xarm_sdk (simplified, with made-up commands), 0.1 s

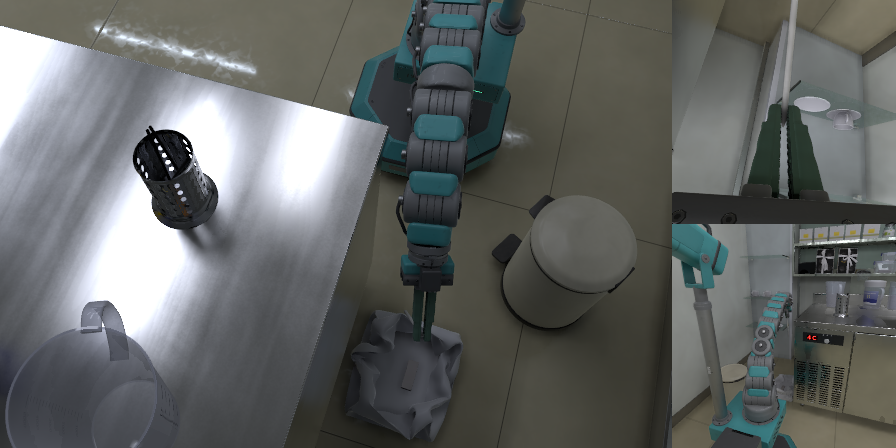R 883 116 736, 69 17 -71, -30 95 -7, 5. Camera 1195 73 1848, -38 -13 -91, -28 96 -1
arm.set_servo_cartesian([883.3, 116.3, 736.2, -174.4, 44.7, -158.6])
arm.set_gripper_position(57)

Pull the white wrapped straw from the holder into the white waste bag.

arm.set_servo_cartesian([882.5, 125.0, 681.1, -173.9, 40.0, -158.6])
arm.set_gripper_position(75)
